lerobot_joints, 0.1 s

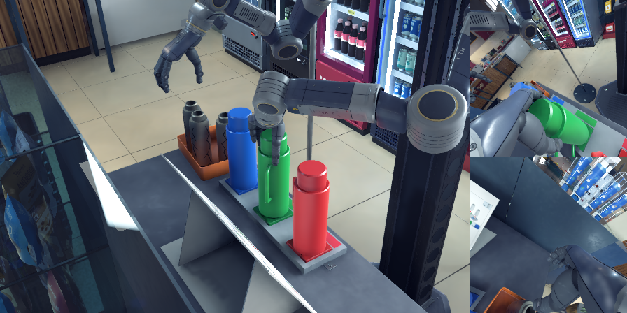R joints 77 39 -57 107 35 -87 7, 464 -394 301, 0 0 -100, 98 -18 0, 79, tips 15 0 124, 21 93 125, 4 93 125, -12 94 121, -27 92 108. L joints 8 62 -81 69 95 -72 -69, 403 -94 210, 0 0 -100, 54 84 0, 68, tips 14 -7 124, 22 -90 125, 4 -90 126, -13 -83 122, -27 -84 109. Torso joints 797. Base. Camera 1020 658 844, -46 -69 -55, -81 59 -6
{"right_j1.pos": 76.5, "right_j2.pos": 39.4, "right_j3.pos": -56.5, "right_j4.pos": 107.1, "right_j5.pos": 34.6, "right_j6.pos": -87.2, "right_j7.pos": 6.9, "right_grip.pos": 82, "right_thumb_x.pos": 15.0, "right_thumb_y.pos": -0.2, "right_thumb_z.pos": 124.3, "right_index_x.pos": 21.4, "right_index_y.pos": 93.1, "right_index_z.pos": 125.4, "right_middle_x.pos": 4.4, "right_middle_y.pos": 93.5, "right_middle_z.pos": 125.2, "right_ring_x.pos": -12.2, "right_ring_y.pos": 93.9, "right_ring_z.pos": 121.4, "right_little_x.pos": -27.2, "right_little_y.pos": 92.0, "right_little_z.pos": 108.2, "left_j1.pos": 7.5, "left_j2.pos": 61.8, "left_j3.pos": -81.3, "left_j4.pos": 68.9, "left_j5.pos": 94.9, "left_j6.pos": -71.5, "left_j7.pos": -69.3, "left_grip.pos": 71, "left_thumb_x.pos": 14.5, "left_thumb_y.pos": -6.9, "left_thumb_z.pos": 124.3, "left_index_x.pos": 21.6, "left_index_y.pos": -90.1, "left_index_z.pos": 125.2, "left_middle_x.pos": 3.7, "left_middle_y.pos": -89.6, "left_middle_z.pos": 125.5, "left_ring_x.pos": -12.6, "left_ring_y.pos": -82.9, "left_ring_z.pos": 121.7, "left_little_x.pos": -27.3, "left_little_y.pos": -83.8, "left_little_z.pos": 109.2, "t1.pos": 796.6, "forward.pos": 0.0, "left.pos": 0.0, "turn_left.pos": 0.0}

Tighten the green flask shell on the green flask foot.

{"right_j1.pos": 76.5, "right_j2.pos": 39.4, "right_j3.pos": -56.5, "right_j4.pos": 107.2, "right_j5.pos": 34.7, "right_j6.pos": -87.3, "right_j7.pos": 6.9, "right_grip.pos": 81, "right_thumb_x.pos": 15.1, "right_thumb_y.pos": -0.1, "right_thumb_z.pos": 124.3, "right_index_x.pos": 21.4, "right_index_y.pos": 92.6, "right_index_z.pos": 125.4, "right_middle_x.pos": 4.4, "right_middle_y.pos": 93.5, "right_middle_z.pos": 125.2, "right_ring_x.pos": -12.1, "right_ring_y.pos": 94.4, "right_ring_z.pos": 122.0, "right_little_x.pos": -28.0, "right_little_y.pos": 95.0, "right_little_z.pos": 107.2, "left_j1.pos": -3.1, "left_j2.pos": 66.2, "left_j3.pos": -80.4, "left_j4.pos": 54.5, "left_j5.pos": 102.0, "left_j6.pos": -85.2, "left_j7.pos": -94.2, "left_grip.pos": 55, "left_thumb_x.pos": 15.6, "left_thumb_y.pos": -32.4, "left_thumb_z.pos": 122.3, "left_index_x.pos": 20.9, "left_index_y.pos": -72.2, "left_index_z.pos": 124.9, "left_middle_x.pos": 4.4, "left_middle_y.pos": -80.6, "left_middle_z.pos": 124.9, "left_ring_x.pos": -12.6, "left_ring_y.pos": -83.3, "left_ring_z.pos": 121.6, "left_little_x.pos": -27.3, "left_little_y.pos": -83.8, "left_little_z.pos": 109.2, "t1.pos": 796.3, "forward.pos": 0.2, "left.pos": 0.1, "turn_left.pos": 0.0}
